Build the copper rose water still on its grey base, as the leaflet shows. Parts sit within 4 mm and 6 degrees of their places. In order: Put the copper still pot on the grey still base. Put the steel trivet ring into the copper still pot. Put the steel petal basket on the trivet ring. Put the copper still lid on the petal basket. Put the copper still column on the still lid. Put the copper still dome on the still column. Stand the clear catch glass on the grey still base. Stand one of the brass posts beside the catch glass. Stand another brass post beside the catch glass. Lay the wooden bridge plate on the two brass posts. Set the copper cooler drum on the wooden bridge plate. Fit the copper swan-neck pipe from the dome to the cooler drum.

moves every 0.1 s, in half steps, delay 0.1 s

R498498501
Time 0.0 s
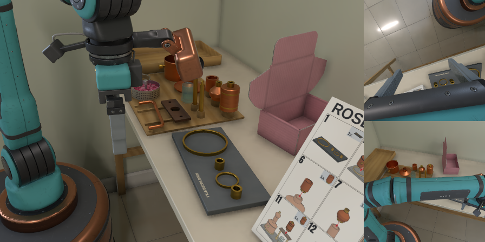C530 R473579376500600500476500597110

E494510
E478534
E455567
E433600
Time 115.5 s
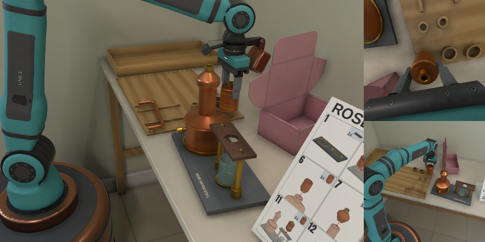C530 R537614492500600500463500593057

R498494499500500500490
R498474499500500500490
R497452501
R497434501
R497430501
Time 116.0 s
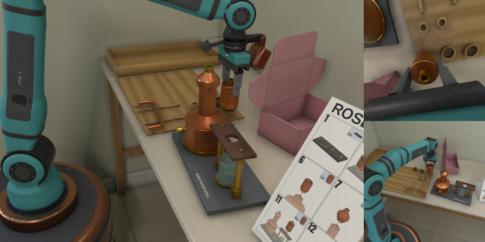C530 R537610491500600500463500593057

R498448499
R500468500
hold
hold
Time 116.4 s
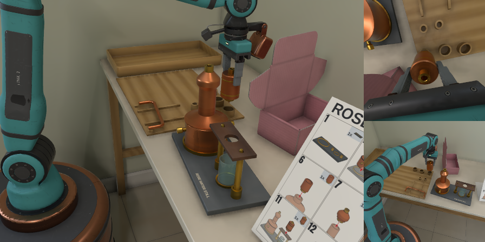C530 R537603491500600500463500593057

hold
hold
R496466499
R498432495
R497394486
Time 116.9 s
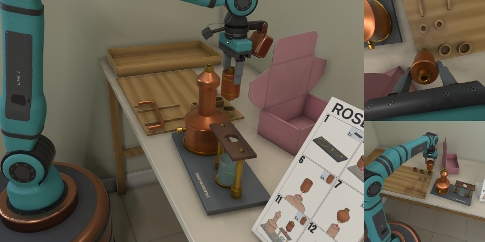C530 R537602492500600500463500593057

R494372476
R492362460500502500500
R490362444
R489370425500504500500
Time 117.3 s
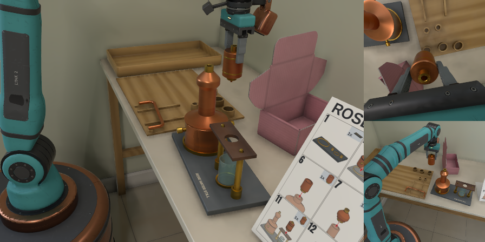C530 R537584488500600500463500593057

R487382407
R484398391500504500500
R482414378498504499500
R481434367498506499500
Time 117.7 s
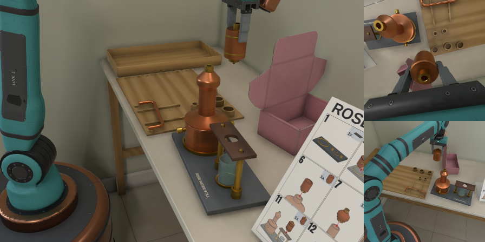C530 R535564473500600501465499594057

R481454359
R481476353500506500500
R480494351
R481512352500506500500
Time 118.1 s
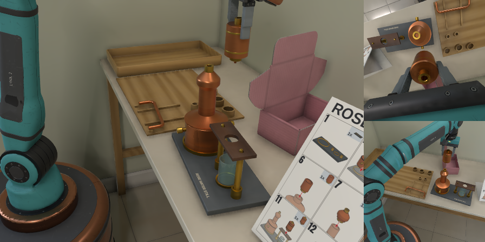C530 R533557454500600500468500595057

R479526354498506499500
R482542357497506501500
R481556362
R483572371498504501500
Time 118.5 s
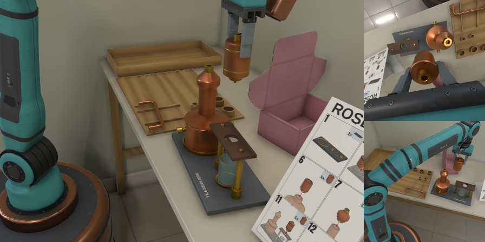C530 R530561428500600501471499596057

R483584382498504499500
R487584411
R491578439
R493554467
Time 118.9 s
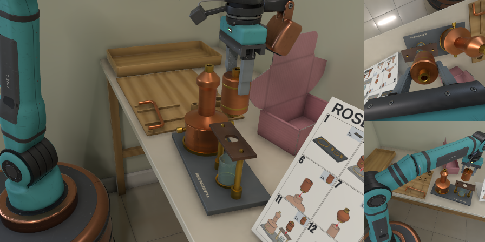C530 R528572411500600500473500596057

hold
hold
hold
hold
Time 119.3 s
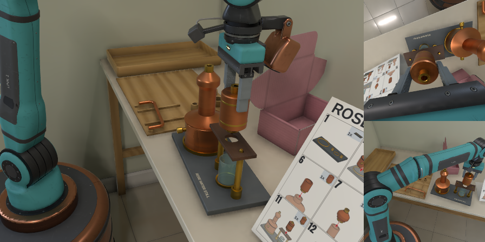C530 R527580407500600500473500596057

R499510502
R500524500
R500532500
R498532501
R498528501
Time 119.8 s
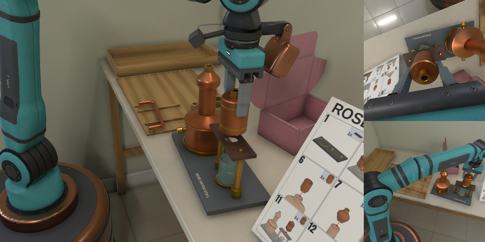C530 R528582407500600500473500596057

R498524501
R498516501
R498508501
hold
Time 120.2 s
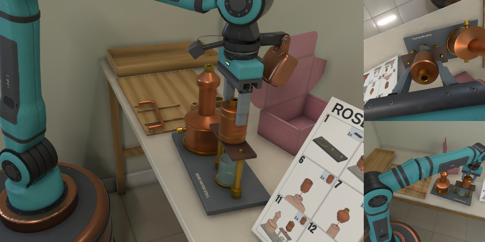C530 R528587407500600500473500596057

hold
R498500501500500500515
hold
hold
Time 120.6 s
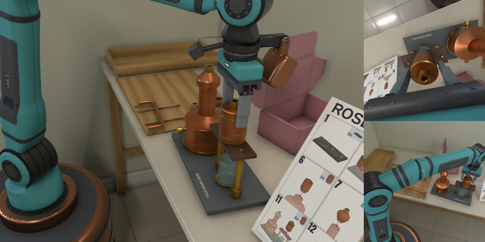C530 R528588407500600500473500596072

hold
R498482501
R498456501
R497426503500502500500
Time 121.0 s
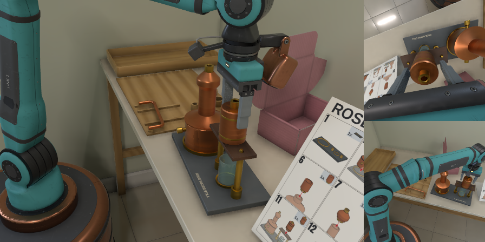C530 R528588407500600500473500596072

R494402507500504500500
R485396525498514499500
R472406550496528499500
R458424574496540499500
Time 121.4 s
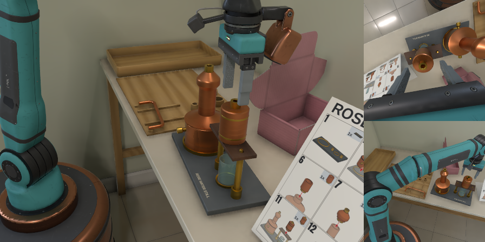C530 R527573408500600500477500597072

R450444588496548499500
R447462591496550499500
R448476592496552500500
R446486593496552500500
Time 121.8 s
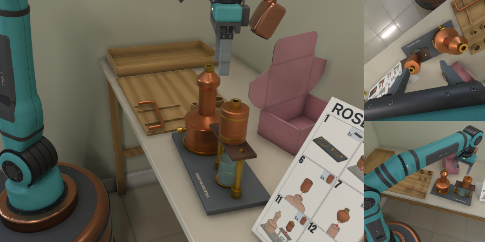C530 R520565421500600497502503600072

R447496593496552500500
R445504594496552501460
R445510595496552501460
R445516594496552501460
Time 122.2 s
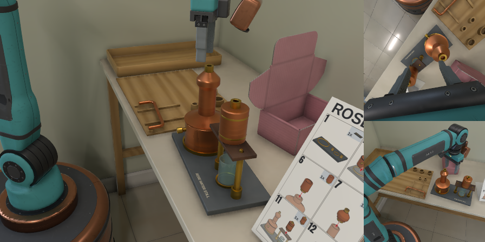C530 R513564434499600495527505596067

R446522593497552503473
R447530593497552503500
R447538593497552504500
R446546595497552502500
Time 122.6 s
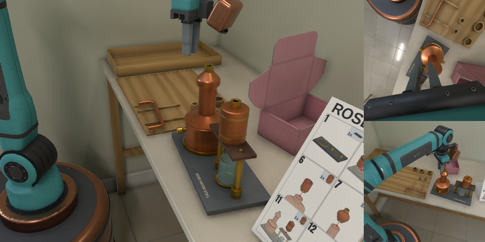C530 R504569451496600493555508583018

R445554594497552502500
R445564593497552503500
R446574594499552504500
R447588592499550504500
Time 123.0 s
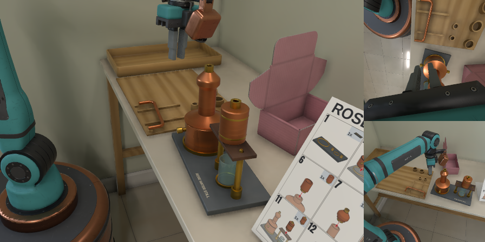C530 R495578465492599493576510564018

R447600591499550504500
R452612583501546503500
R456620576501542503500
R465630563499534502500
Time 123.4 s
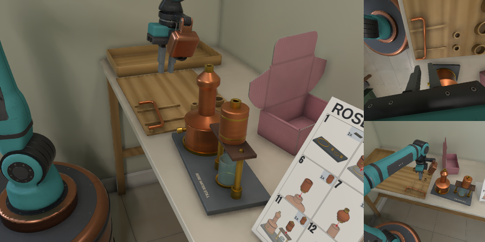C530 R488594479489599494590513541018

R470636550499528502500
R479630535499520502500
R484612522502512501500
R490580512
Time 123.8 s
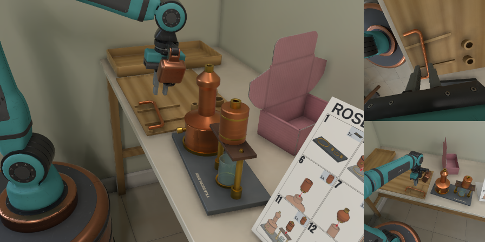C530 R483615487487599496595514527018

R495546505
hold
hold
hold
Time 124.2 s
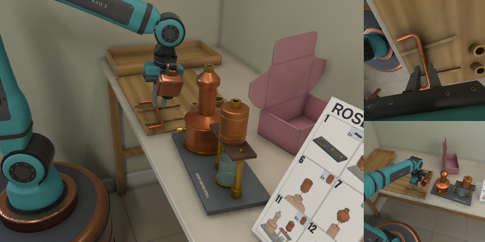C530 R483623488487599497596514526018

hold
R500498500498502508500
R502500501498502516500
R502508501498502522500
R499518498498500524500
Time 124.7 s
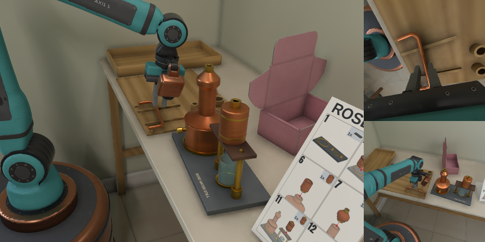C530 R483623488482598496595518525018

R492532498499500518500
R488538497
R488532497
R492518498499500502500
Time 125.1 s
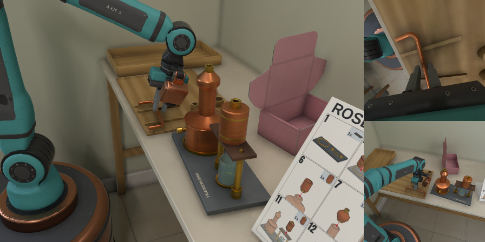C530 R482627488473596496593527525018

hold
R498500499500500500482
hold
hold
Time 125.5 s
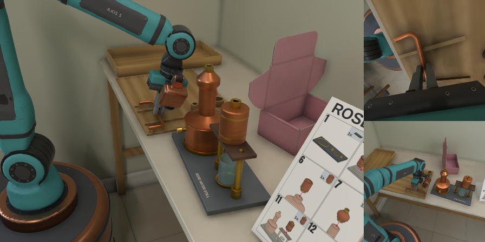C530 R482630488472596495593528525009

hold
R498494499
R498480499
R498462499
R498450501
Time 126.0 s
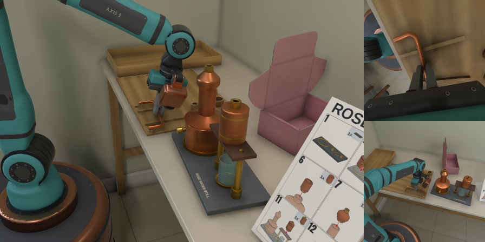C530 R482629488472596496593528525009

R498448501
R498460501
hold
R500490500
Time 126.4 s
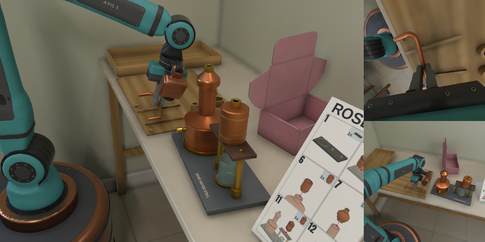C530 R481622488473596496593528525009

hold
hold
hold
R501468496501500498500
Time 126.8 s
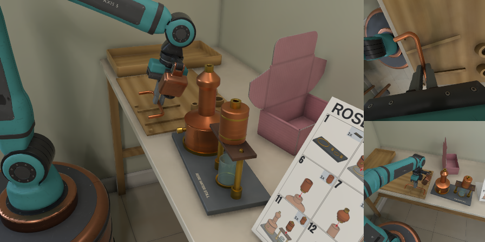C530 R482621488472596496593528525009

R504438493502500494500
R511402482504500486500
R520382470508500477500
R530374456511502468500
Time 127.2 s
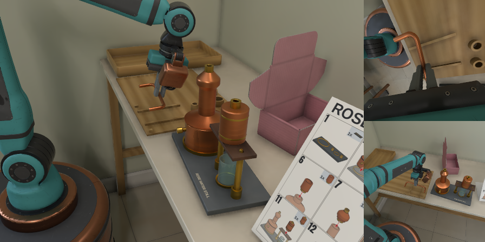C530 R483612486476597497594524525009

R537376446513502460500
R543386439514502456500
R546396436515502452500
R548406434515502450500
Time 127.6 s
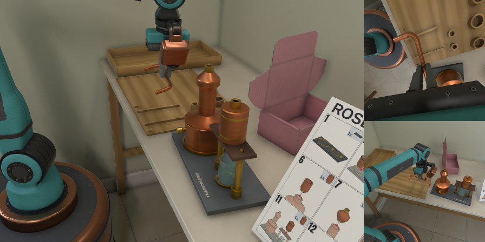C530 R489593478497600504597502525009

R549414432513504450500
R547422432513504450500
R546428431515502450500
R548432432514502450500
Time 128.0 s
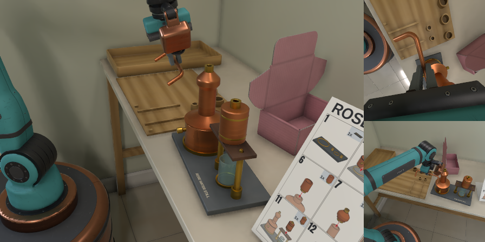C530 R497580468523597512594475523009

R548434431514502450500
R548438431514504450500
R547442433514504450500
R546446433514504450500
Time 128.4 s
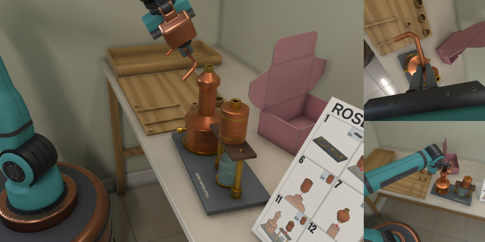C530 R504571458544588519586452520009

R546450432515502450500
R543454432515502450500
R543456429515502450500
R542460431514504450500
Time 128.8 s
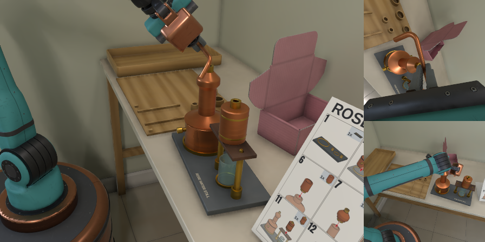C530 R512562447568568526568428513009

R542464431516504450500
R541474430515504450500
R539484431514502452500
R533502440512504459500
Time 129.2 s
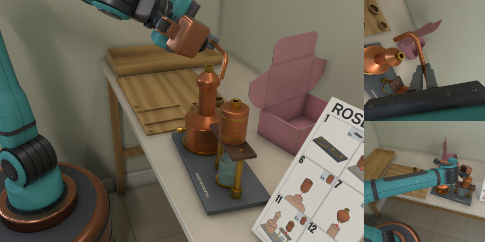C530 R519557436584546529546412506009

R523518454510502467500
R513520473
hold
R500502496500502496500
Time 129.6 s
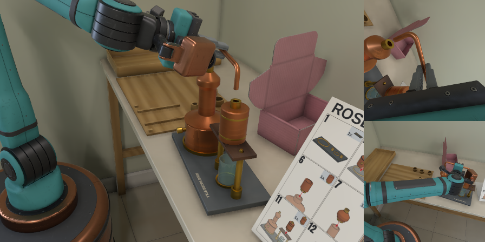C530 R523559429590530530531405501009

hold
hold
hold
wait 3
R498496504
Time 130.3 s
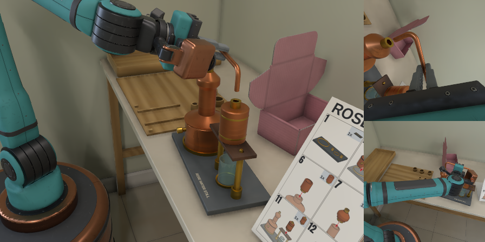C530 R523560428591529530530405501009

hold
hold
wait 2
R496504500500498498500
R496508498500498496500
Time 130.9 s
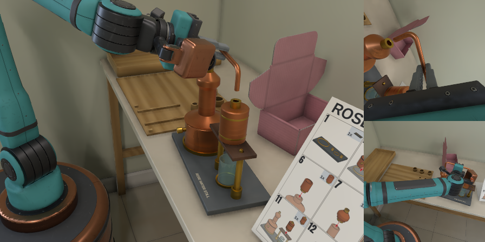C530 R523560429591529530530405501009

R496512498
R496514498502498496500
R496518500
R496520500
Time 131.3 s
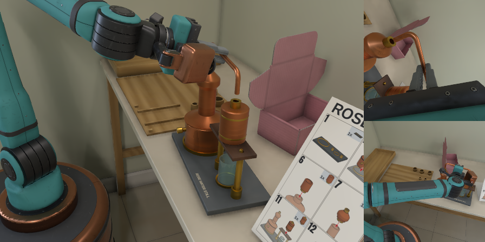C530 R523562428591527531528404501009

R496514500
R498508498
R498506498
R498510498502500500500
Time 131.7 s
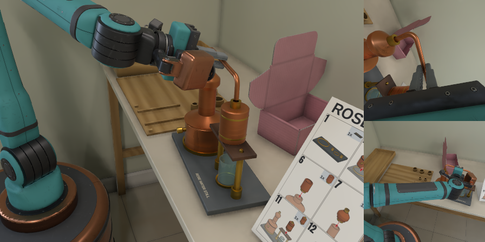C530 R523565428591526531528404500009

R498514500504500500500
R498516500506500502500
R498514500506500502500
hold
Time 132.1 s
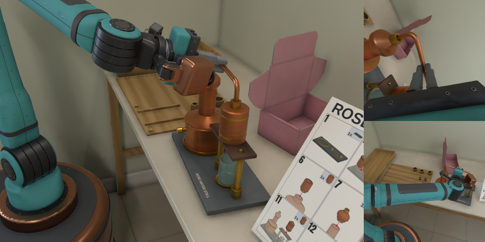C530 R523567428591526532528404499009

hold
hold
R498500502500500500515
hold
